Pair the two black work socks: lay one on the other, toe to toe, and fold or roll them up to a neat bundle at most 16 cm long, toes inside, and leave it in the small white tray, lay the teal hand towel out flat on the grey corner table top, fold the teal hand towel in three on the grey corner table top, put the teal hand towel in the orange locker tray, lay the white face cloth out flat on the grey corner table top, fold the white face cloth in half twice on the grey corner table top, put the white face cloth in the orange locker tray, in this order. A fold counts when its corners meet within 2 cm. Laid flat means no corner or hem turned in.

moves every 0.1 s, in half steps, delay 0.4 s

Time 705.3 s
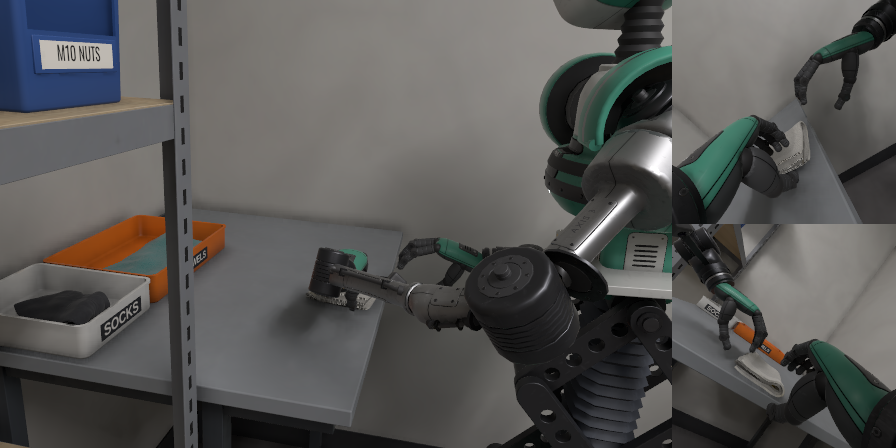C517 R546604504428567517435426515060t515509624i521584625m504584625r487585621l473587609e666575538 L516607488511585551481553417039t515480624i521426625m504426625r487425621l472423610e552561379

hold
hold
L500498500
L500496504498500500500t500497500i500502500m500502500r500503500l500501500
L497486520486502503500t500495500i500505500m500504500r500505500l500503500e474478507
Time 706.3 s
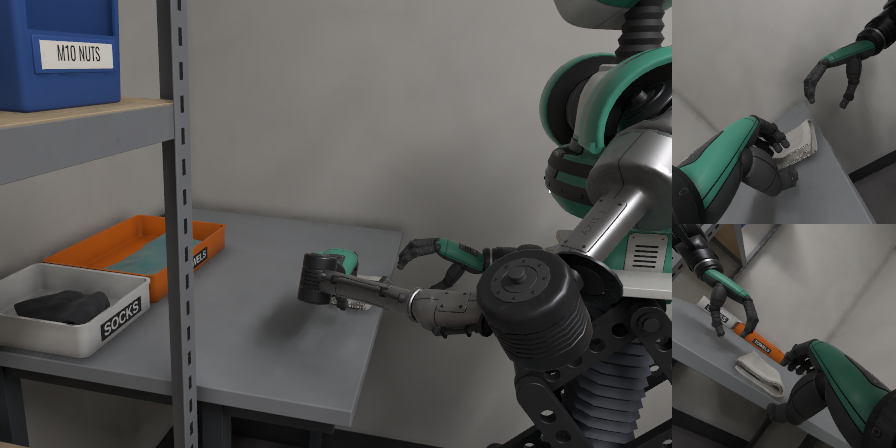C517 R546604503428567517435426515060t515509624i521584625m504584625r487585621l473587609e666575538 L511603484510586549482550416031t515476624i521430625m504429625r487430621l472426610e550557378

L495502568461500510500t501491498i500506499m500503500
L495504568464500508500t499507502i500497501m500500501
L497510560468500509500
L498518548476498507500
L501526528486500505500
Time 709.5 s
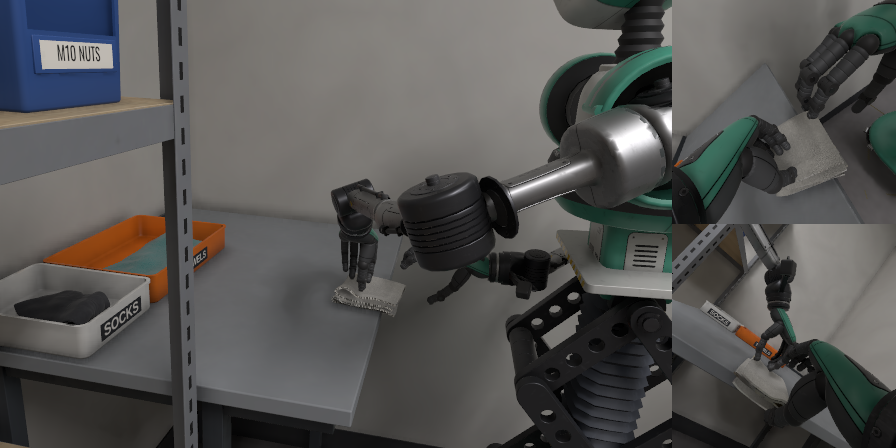C517 R548605501425564516437423513076t515501624i521592625m504592625r487593621l472594607e666574540 L520605503500600503477503403027t515474624i521432625m505433625r487432621l472430610e534544398

R491510486502498508500 L460500406539498490500
R492506492 L460514406538496492500
R494504496 L462518412538496492500
L475514441526496495500e529516479
L489508475e508504494
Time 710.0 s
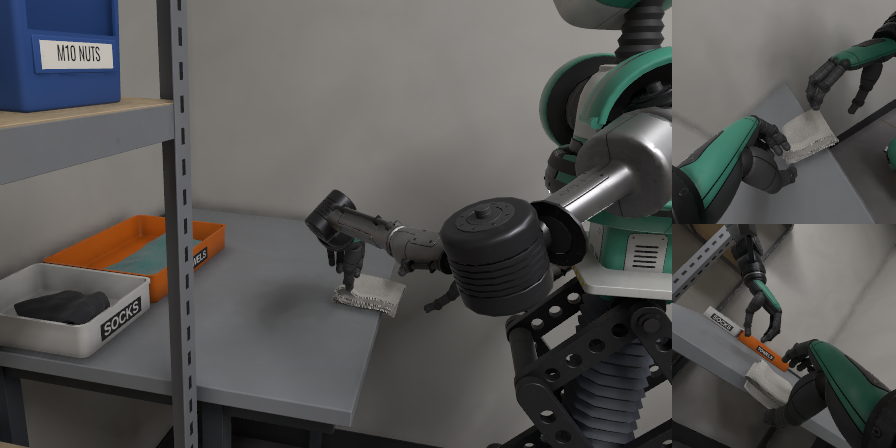C517 R546607496422560516441420511076t515501624i521592625m504592625r487593621l473593608e663577538 L512599482507594533480534408025t515473624i521433625m504433625r487432621l472430610e545548375

hold
hold
hold
hold
R500498500500500502500e491502512
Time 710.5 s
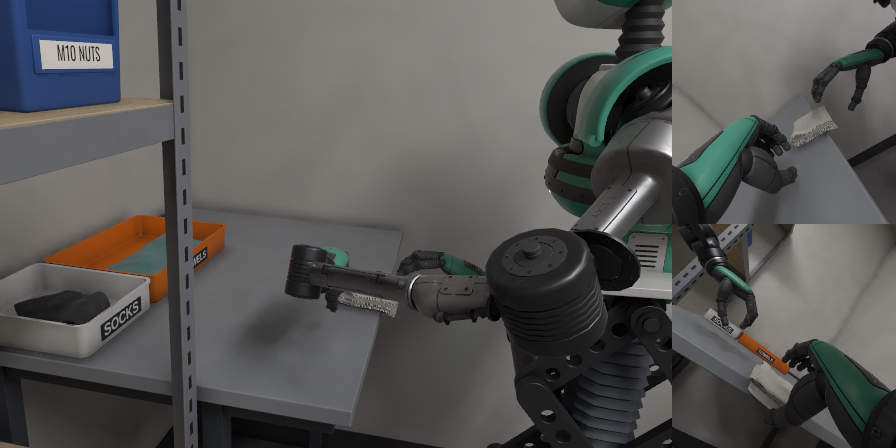C517 R545608496421559516442420511076t515501624i521592625m504592625r487593621l473593608e662578537 L506601470509586550483550415025t515473624i521433625m504433625r487432621l472430610e552552369

R500498500e472504533
Re458506548
R498500500e450504552
Re448502550
R496500500e448500542
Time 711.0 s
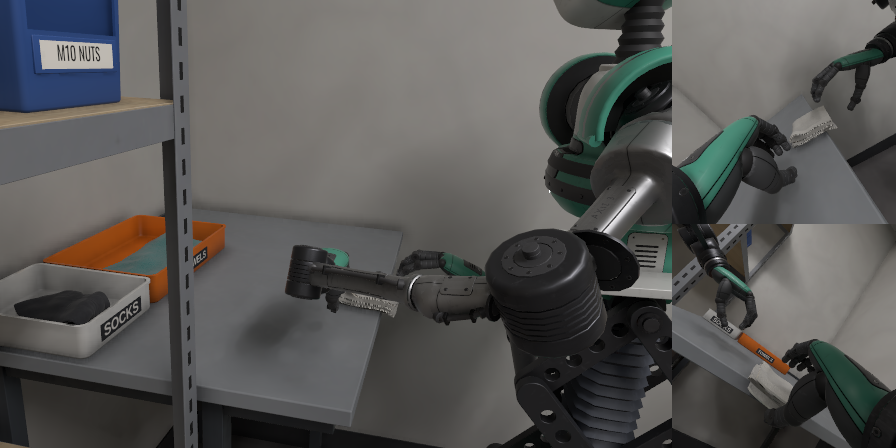C517 R545608496421559516442419511076t515501624i521592625m504592625r487593621l473593608e660578540 L506601470509586549483550415025t515473624i521433625m504433625r487432621l472430610e552552370

R482506505500500500500e459504524
R467512511500500502500
R463522510500498504500
R466526508500498508500
R470530505502498510500
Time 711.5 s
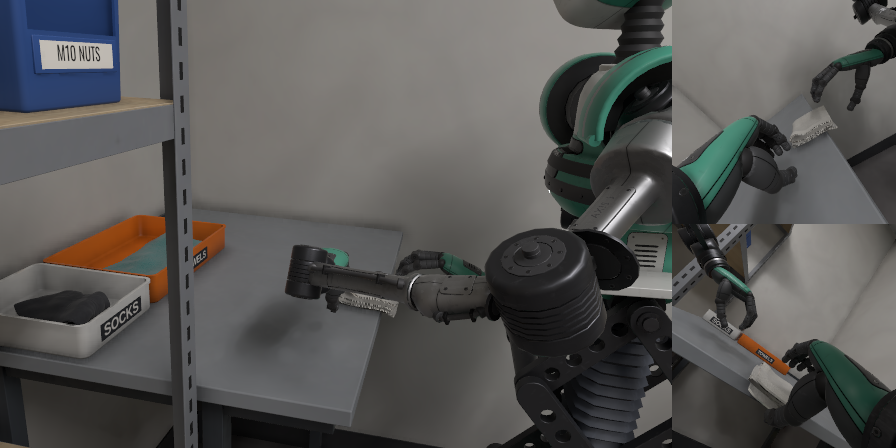C517 R544608496421559516442419511076t515501624i521592625m504592625r487593621l473593608e649579550 L506601470509587549483550415025t515473624i521433625m504433625r487432621l472430610e552552370

R472526503502498510500
R470518503
R468506503
R470496503
R476488501
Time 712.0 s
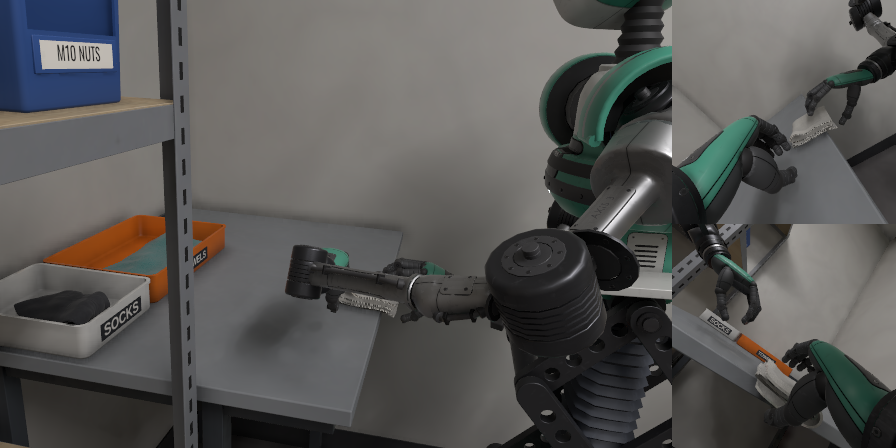C517 R536614498417554515447416510076t515501624i521592625m504592625r487593621l473593608e642581550 L506601470509587549483550415025t515473624i521433625m504433625r487432621l472430610e552552370

R486480501
R494474502
R500474502
R500476500
hold
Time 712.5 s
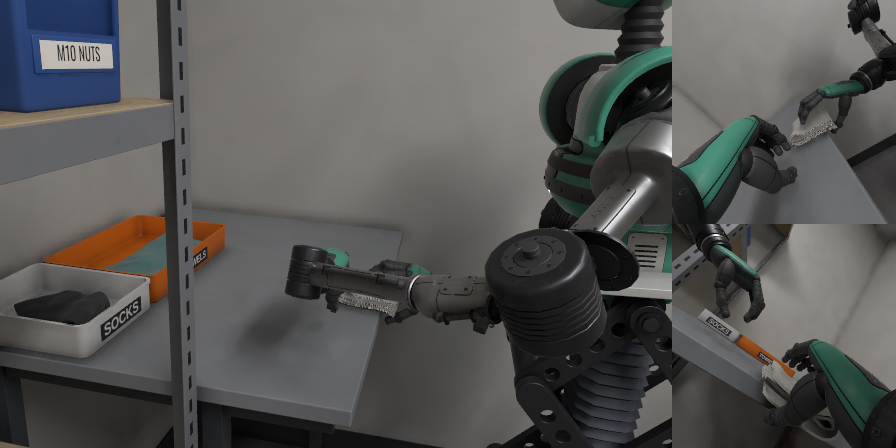C517 R528614499416553515448415510076t515501624i521592625m504592625r487593621l473593608e637583548 L506601470509587549484550415025t515473624i521433625m504433625r487432621l472430610e552552370

R500494500
hold
hold
hold
R496500502499500488500t500504500i500496500m500497500r500496500l500497501
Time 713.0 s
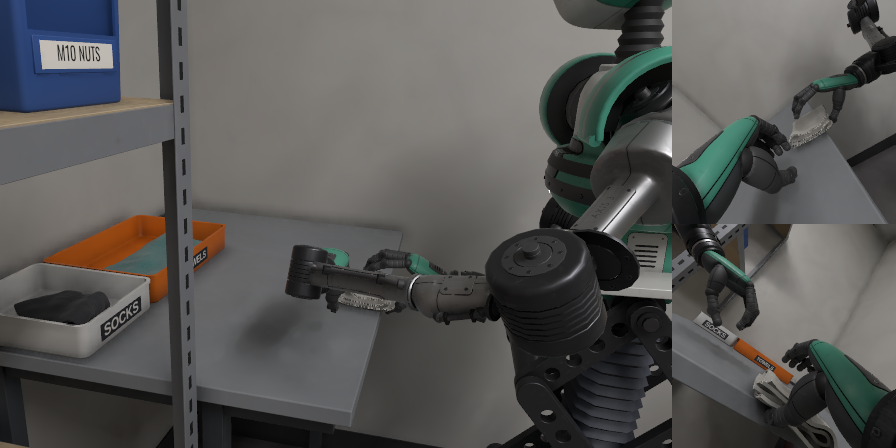C517 R528609499416553515448415510076t515501624i521592625m504592625r487593621l473593608e638583549 L506601470509586549484550415025t515473624i521433625m504433625r487432621l472430610e552552369

R494500502495500476500t500509500i500490500m500491500r500491500l500491502
R492498502493500468500t500512500i500487500m500488500r500488500l500489501
R494498502493500468500t500504500i500498500m500499500r500494500l499497500
R494496502495502468500t501516499i500492500m500497499r500494500l499497498
R494496502495502470500t500503500i500497500m500496500r500497500l500502499e490502498
R494496502493502470500t500502500l500499500
R494498504493502470500t500497500l500499500
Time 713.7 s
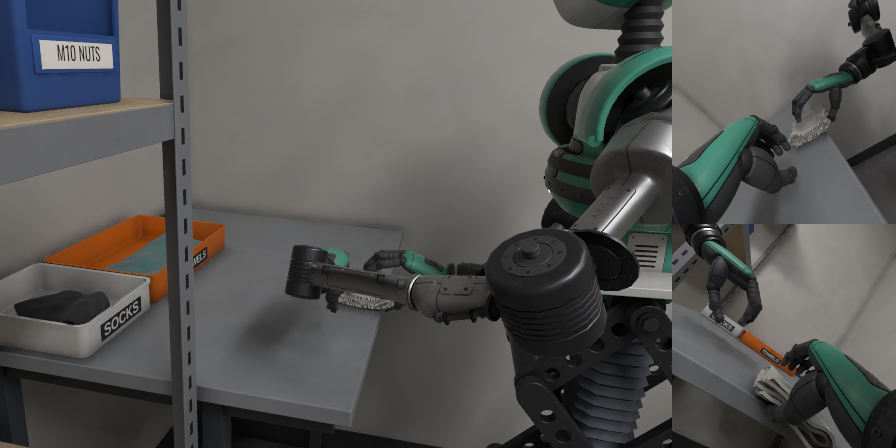C517 R527610499426566513435425512056t515511624i521581625m504582626r487582621l473582611e639582548 L506601470509586549483550415025t515473624i521433625m504433625r487432621l472430610e552552370

R496500500497502480500
R498498500
hold
R502500502500500500500 L500498500
hold
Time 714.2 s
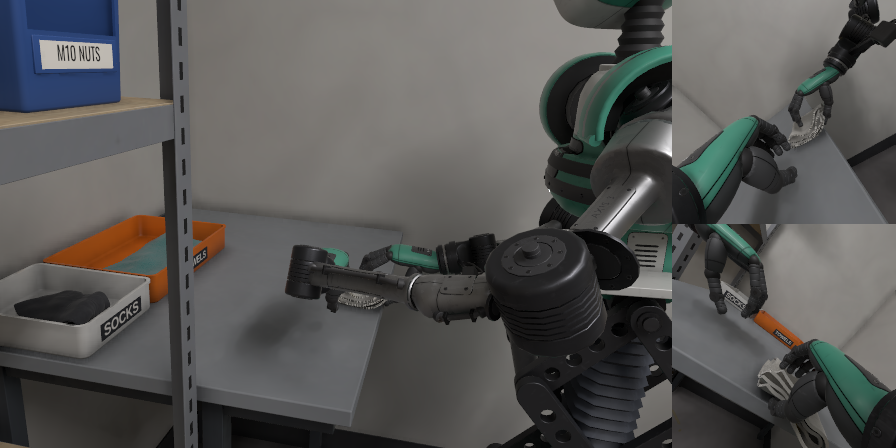C517 R527610499445583510419444516048t515516624i521578625m504579625r487579622l472581609e637583547 L506601470509587549484550415025t515473624i521433625m504433625r487432621l472430610e552552370

hold
hold
Rt500503500i500497500m500497500r500497500l500497500
R502500498t500505500i500495500m500495500r500495500l500495500
R504500498i500495500m500495500r500495500l500495500
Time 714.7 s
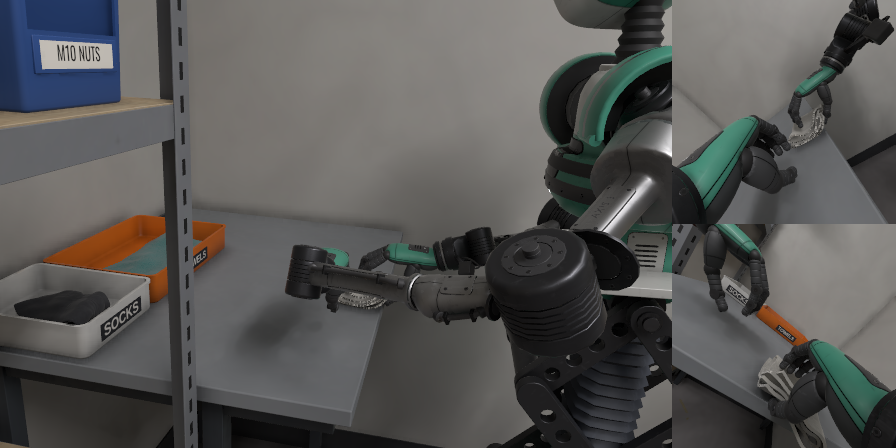C517 R526610499448585510417447516048t515515624i521578625m504579626r487579622l472580609e636583547 L506601470509587549483550415025t515473624i521433625m504433625r487432621l472430610e552552370

R504502498t500504500i500495500m500495500r500495500l500495500
R504502500t500503500i500495500m500495500r500495500l500495500
R504502500t500504500i500495500m500495500r500495500l500495500
R504500500t500504500i500495500m500495500r500495500l500495500
R504500498t500504500i500495500m500495500r500495500l500495500
Rt500504500i500495500m500494500r500495500l500495500
R504502500t500504500i500495500m500494500r500495500l500495500
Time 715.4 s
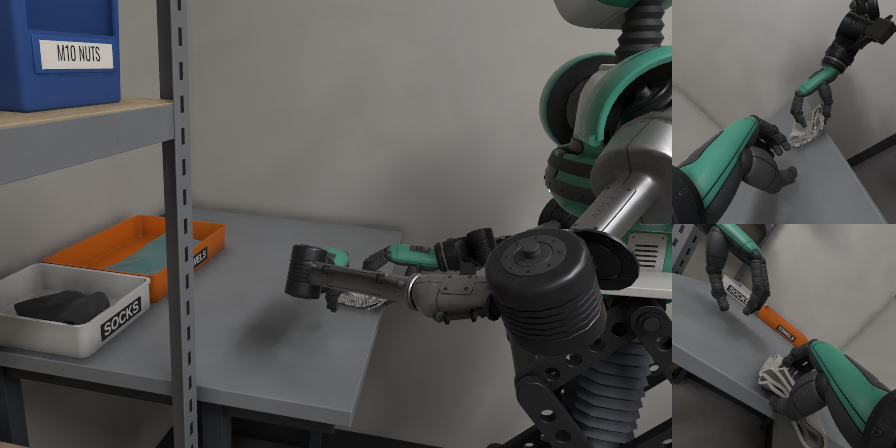C517 R527610499448585510417447516035t515521624i521570625m504571626r487571622l472573609e637583547 L506601470509587549483550415025t515473624i521433625m504433625r487432621l472430610e552552370

R504502500t500504500i500495500m500494500r500495500l500495500
R504502500t500505500i500495500m500494500r500495500l500495500
Rt500505500i500494500m500494500r500495500l501495500
R504502498t500505500i500494500m500494500r500495500l501495500
Rt500506500i500493500m500493499r500495500l500495500
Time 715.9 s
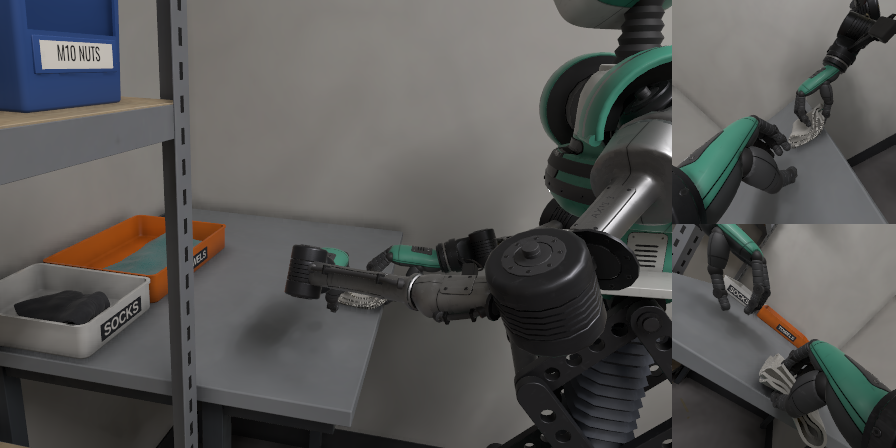C517 R528611499448585510417447517020t515527624i521562625m504561626r487562622l472564609e638583547 L506601470509586549483550415025t515473624i521433625m504433625r487432621l472430610e552552370

Rt500507500i500492499m500492499r500495500l500495500
Rt500503499i500490498m500491498r500494500l500495500
Rt500509498i499493498m501495498r500493500l500494500
Rt501516496i499491497m501494497
Rt502522494i499489496m501493496
